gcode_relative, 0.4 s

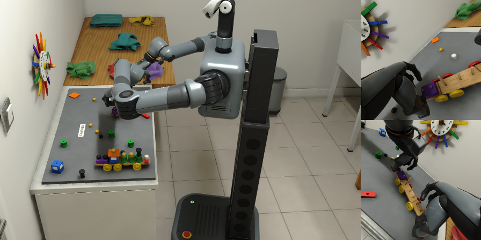R 456 -224 115, 0 0 -100, 94 35 0, 25, tips 17 18 108, 27 75 109, 6 44 75, -13 40 67. L 535 -56 77, 0 0 -100, -100 -6 0, 23, tips 17 -19 108, 26 -73 109, 6 -43 75, -13 -40 66. Base. Camera 28 1480 1073, 10 -83 -55, -99 -14 3

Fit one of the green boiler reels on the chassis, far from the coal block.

T1 G91 G1 X-4.5 Y28.0 Z-5.7 A0.0 B0.0 C0.0 S25.2
T2 G91 G1 X0.4 Y26.8 Z5.1 A0.0 B-0.1 C0.5 S23.0
